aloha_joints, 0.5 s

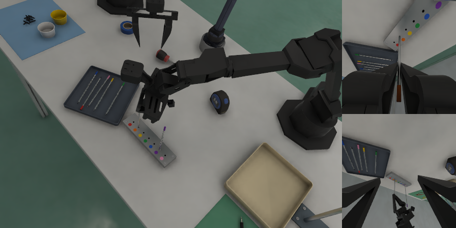R joints 62 3 104 -15 43 28, 312 -77 165, 40 36 -84, -68 73 0, 66. L joints 42 34 65 9 54 -21, 494 43 121, 26 -41 -88, 86 52 2, 4. Camera 785 295 713, -48 -25 -84, -63 77 14
[0.735, 0.591, 1.127, 0.155, 0.939, -0.359, 0.06, 1.081, 0.052, 1.816, -0.269, 0.749, 0.482, 1.00]

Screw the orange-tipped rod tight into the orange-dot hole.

[0.629, 0.831, 0.697, 0.472, 1.414, -1.181, 0.00, 1.081, 0.052, 1.816, -0.269, 0.749, 0.482, 1.00]
